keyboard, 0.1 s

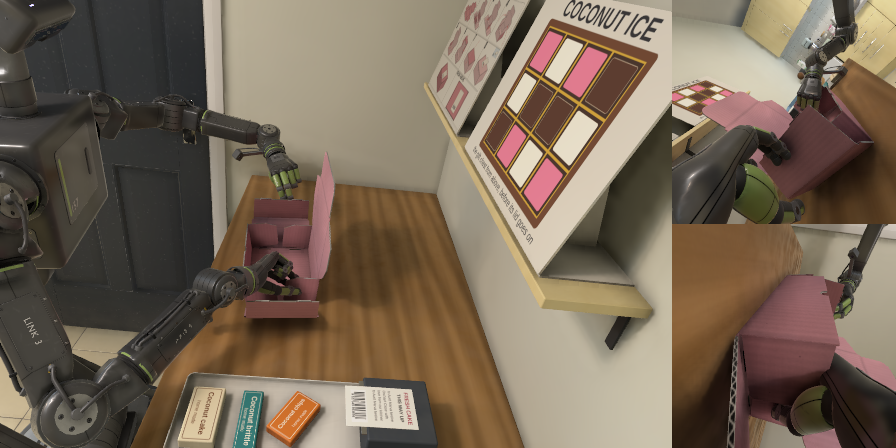R -28 659 809, 85 49 19, -16 -10 98, 0, tips 14 36 125, 22 49 123, 5 49 123, -10 43 56, -22 42 51. L -76 602 1107, 38 81 -45, -13 53 84, 51, tips 15 -14 125, 24 -79 126, 6 -80 126, -10 -40 66, -21 -39 60. Base. Camera 706, 5 51 86, 100 -10 0

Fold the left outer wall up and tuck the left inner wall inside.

L> d1 f1 s11 k1 e1 x1
